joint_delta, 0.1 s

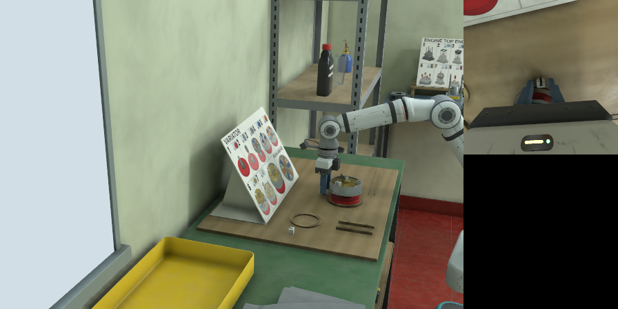R joints -27 29 76 0 75 22, 592 265 37, 0 0 -100, 8 -100 0, 31. Torso joints 239. Base. Camera -25 1949 799, 48 -81 -34, -86 -51 0

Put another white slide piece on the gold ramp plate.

R500500504500494501500
